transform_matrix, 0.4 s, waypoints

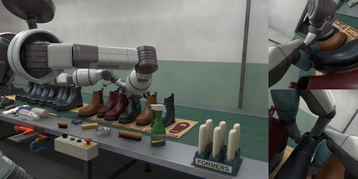R 914 -62 860, 51 21 -84, 83 15 54, 119, tips 21 -16 151, 30 127 154, 5 131 154. L 847 -7 901, 45 -6 -89, -36 90 -24, 0, tips 16 -50 152, 25 -68 154, 6 -73 153. Base. Camera -403 -1236 1253, 71 68 -16, 69 -72 1
right matrix: -0.238 0.828 0.507 0.914 0.967 0.153 0.205 -0.062 0.093 0.539 -0.837 0.860; gripper: 0.119; thumb: 0.021 -0.016 0.151; index: 0.030 0.127 0.154; middle: 0.005 0.131 0.154
left matrix: -0.817 -0.365 0.446 0.847 -0.434 0.899 -0.059 -0.007 -0.379 -0.242 -0.893 0.901; gripper: 0.000; thumb: 0.016 -0.050 0.152; index: 0.025 -0.068 0.154; middle: 0.006 -0.073 0.153
base: 0.000 0.000 0.000

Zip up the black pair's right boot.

right matrix: -0.233 0.839 0.492 0.928 0.955 0.103 0.278 -0.059 0.183 0.535 -0.825 0.898; gripper: 0.108; thumb: 0.026 -0.009 0.153; index: 0.030 0.130 0.154; middle: 0.005 0.130 0.155
left matrix: -0.820 -0.361 0.445 0.845 -0.430 0.901 -0.063 -0.010 -0.378 -0.243 -0.893 0.899; thumb: 0.032 -0.081 0.138; index: 0.029 -0.047 0.144; middle: 0.007 -0.064 0.149
